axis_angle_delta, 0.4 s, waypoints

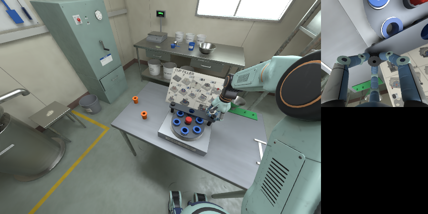R 473 -87 167, 1 1 -100, 98 18 1, 26, tips 0 -21 145, 19 10 146, -17 11 145. Base. Camera 51 216 706, 66 5 -75, 7 -100 0

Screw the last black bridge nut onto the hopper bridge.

position: 0.0 0.0 -0.2; rotation: 0.01 0.01 -1.00 48.5; gripper: 1.1; thumb: 0.0 0.9 -0.4; index: -1.2 -0.7 -0.6; middle: 0.9 -0.7 -0.4
